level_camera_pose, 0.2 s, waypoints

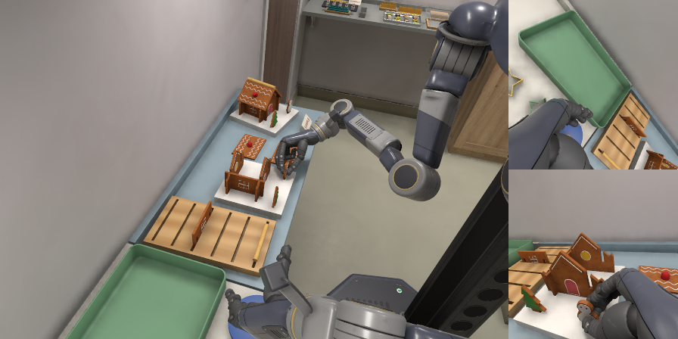R 127 678 780, -26 69 -68, -96 -9 28, 2, tips 15 38 124, 23 55 126, 6 54 126, -10 43 56, -22 41 51. L 33 498 316, -4 37 93, 69 -66 29, 96, tips 15 12 123, 21 -106 124, 4 -106 125, -13 -107 122, -28 -104 102. Base. Camera 722, 3 66 75, 100 -5 0
R532669445474569432404491528002t500500500i500500500m500500500r500500500l500500500 L508624329496537593569434529096t500500500i500500500m500500500r500500500l500500500 B500500500

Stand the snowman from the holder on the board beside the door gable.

R532669445474569432404491528000t499499500m500501500l501499500 L508624329496537593569434530096
